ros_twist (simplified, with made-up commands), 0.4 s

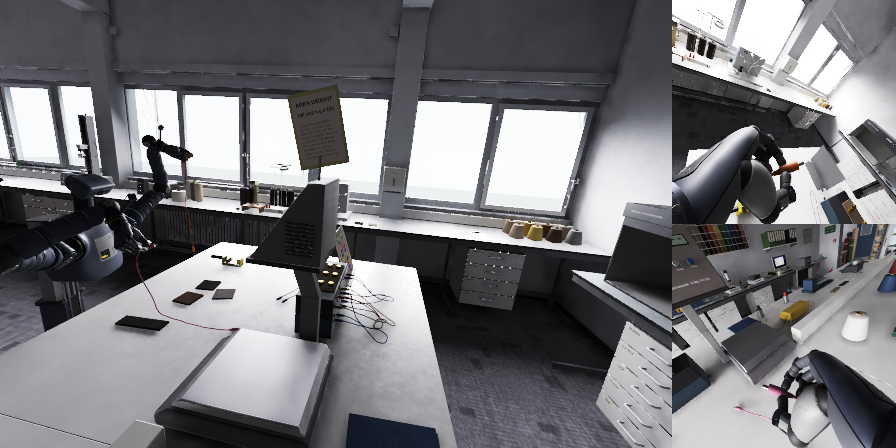R 484 -338 360, 69 18 -70, 18 -98 -7, 1, tips 18 35 106, 20 57 108, 7 45 63, -10 43 56, -22 42 51. L 389 373 673, 82 -43 -38, -42 -90 10, 2, tips 18 -34 106, 19 -56 108, 7 -45 63, -10 -43 56, -22 -42 51. Base. Camera 1027 -1394 761, 13 96 -25, 99 -12 7

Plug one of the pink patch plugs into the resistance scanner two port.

right_twist: {linear: {x: -0.163, y: -0.057, z: 0.193}, angular: {x: 0.17, y: -0.29, z: 0.38}}
right_gripper: {position: 0.000}
right_thumb: {thumb_x: 0.000, thumb_y: 0.000, thumb_z: 0.000}
right_index: {index_x: 0.000, index_y: 0.000, index_z: 0.000}
right_middle: {middle_x: 0.000, middle_y: 0.000, middle_z: 0.000}
right_ring: {ring_x: 0.000, ring_y: 0.000, ring_z: 0.000}
right_little: {little_x: 0.000, little_y: 0.000, little_z: 0.000}
left_twist: {linear: {x: 0.000, y: 0.000, z: 0.000}, angular: {x: 0.00, y: 0.00, z: 0.00}}
left_gripper: {position: 0.000}
left_thumb: {thumb_x: 0.000, thumb_y: 0.000, thumb_z: 0.000}
left_index: {index_x: 0.000, index_y: 0.000, index_z: 0.000}
left_middle: {middle_x: 0.000, middle_y: 0.000, middle_z: 0.000}
left_ring: {ring_x: 0.000, ring_y: 0.000, ring_z: 0.000}
left_little: {little_x: 0.000, little_y: 0.000, little_z: 0.000}
cmd_vel: {linear: {x: 0.000, y: 0.000}, angular: {z: 0.000}}
